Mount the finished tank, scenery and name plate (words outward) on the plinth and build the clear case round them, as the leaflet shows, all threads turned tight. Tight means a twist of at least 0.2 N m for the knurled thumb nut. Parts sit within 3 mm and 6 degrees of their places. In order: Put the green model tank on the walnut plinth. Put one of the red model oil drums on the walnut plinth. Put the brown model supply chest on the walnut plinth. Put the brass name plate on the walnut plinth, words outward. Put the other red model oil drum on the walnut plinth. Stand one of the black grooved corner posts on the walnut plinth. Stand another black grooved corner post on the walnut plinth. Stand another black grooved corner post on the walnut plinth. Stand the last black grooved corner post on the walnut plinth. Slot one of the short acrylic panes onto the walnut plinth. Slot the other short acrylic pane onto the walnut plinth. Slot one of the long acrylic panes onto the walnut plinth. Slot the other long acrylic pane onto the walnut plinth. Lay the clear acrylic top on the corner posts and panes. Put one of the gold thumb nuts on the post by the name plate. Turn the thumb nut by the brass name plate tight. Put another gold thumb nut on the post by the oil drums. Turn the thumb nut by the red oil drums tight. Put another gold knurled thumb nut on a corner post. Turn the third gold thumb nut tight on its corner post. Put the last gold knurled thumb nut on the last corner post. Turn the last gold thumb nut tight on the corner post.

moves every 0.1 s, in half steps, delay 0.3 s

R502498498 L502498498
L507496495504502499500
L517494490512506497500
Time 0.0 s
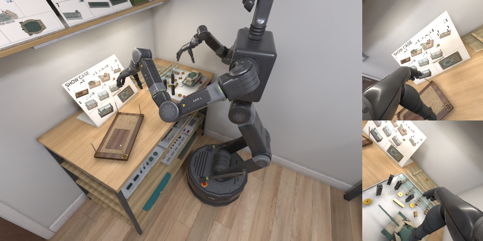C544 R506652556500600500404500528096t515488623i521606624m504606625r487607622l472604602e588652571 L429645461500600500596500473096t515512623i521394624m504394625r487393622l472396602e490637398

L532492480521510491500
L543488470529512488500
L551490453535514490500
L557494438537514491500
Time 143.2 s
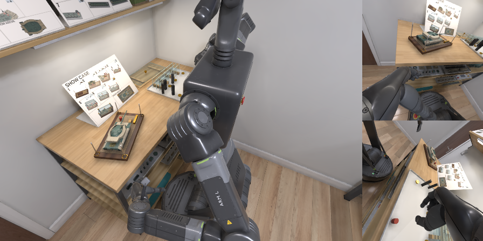C544 R535670556481597516431499427013t515527625i515566626m506544574r490541566l479539559e581580509 L469690338547566559587479455096t515512623i521394624m504394625r487393622l472396602e539639276

R498568498
R498536498
hold
hold
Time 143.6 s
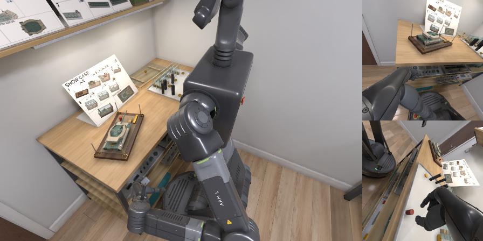C544 R538687560481597517431499427013t515527625i515566626m506544574r490541566l479539559e576594512 L468690338547566559587479455096t515512623i521394624m504394625r487393622l472396602e539640276

hold
hold
hold
R494496499
hold
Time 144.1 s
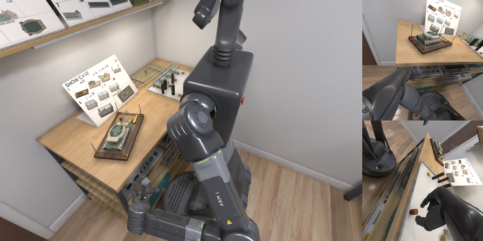C544 R538690559481597518431500427013t515527625i515566626m506544574r490541566l479539559e574597512 L469690338547566559587479455096t515512623i521394624m504394625r487393622l472396602e539639276

hold
hold
R496514499
R496528499
R496532497
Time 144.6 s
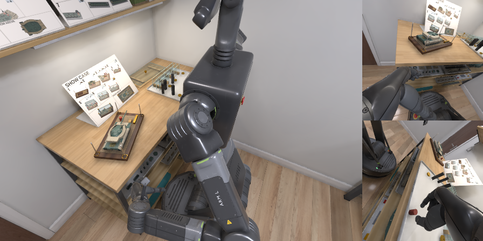C544 R538690559481597518431500427013t515527625i515566626m506544574r490541566l479539559e575597512 L469690338547566559587479454096t515512623i521394624m504394625r487393622l472396602e539639276

R498524498
R498514498
hold
hold
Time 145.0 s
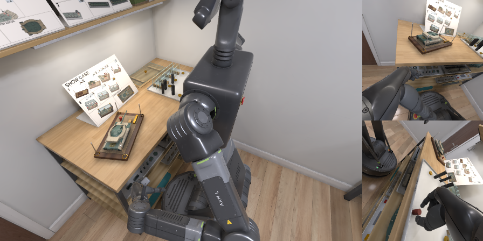C544 R538695559481597518431500427013t515527625i515566626m506544574r490541566l479539559e573601512 L468690338547566559587479455096t515512623i521394624m504394625r487393622l472396602e539639276

hold
Rt500507500i500495500
hold
Rt500507500i501494500
Rt500506500i501494500
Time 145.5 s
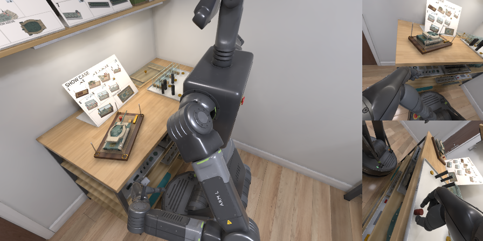C544 R538697559481597518431500427012t515527625i515566626m506544574r490541566l479539559e572603512 L469690338547566559587479455096t515512623i521394624m504394625r487393622l472396602e539639276

Rt500506498i501494498
Rt501515494i502485494m500500497r500500498l500500498
Rt503524490i504477490r500500497
Rt503526489i504476489m500500497l501500497
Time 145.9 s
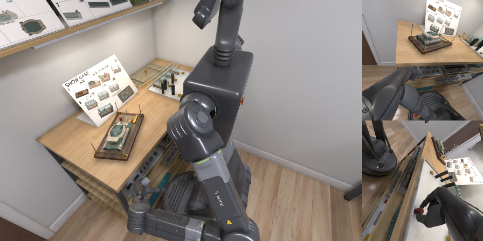C544 R538696559481597518431500427004t515533625i516561626m506544574r490541566l479539559e572603512 L469690338547566559587479455096t515512623i521394624m504394625r487393622l472396602e539639276

Rm500500497r500500497
Rt503524490i502476489m500500497r500500497l501500498
Rt506523491i498476489m500500497l500500498
Rt510523491m500500497r500500497l500500498
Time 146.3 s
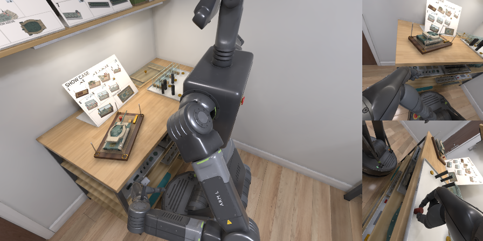C544 R538697559481597518431500427001t514535624i520560625m506544571r490540563l479539557e572603512 L469690338547566559587479455096t515512623i521394624m504394625r487393622l472396602e539639276

Rt511517494i501483494m500500497l500500498
Rt509511497i499490497m500500497r500501497l500501498
R498488498m500500497r500501497l500501498
R498472498t502511497l500501498
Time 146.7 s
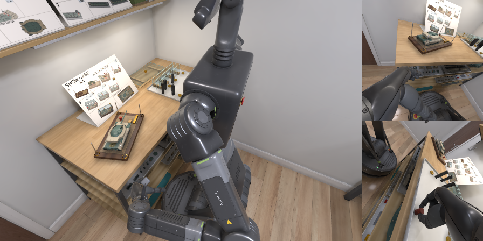C544 R538697559481597518431500427001t512535624i518560625m506544567r490540560l479540554e572603512 L469690338547566559587479455096t515512623i521394624m504394625r487393622l472396602e539639276

R498434500500502500500i502488496m500501498r500501498
R498402500
R498384500t499513495i502486495r500502499l500501499
R493384495t499515495i502485495
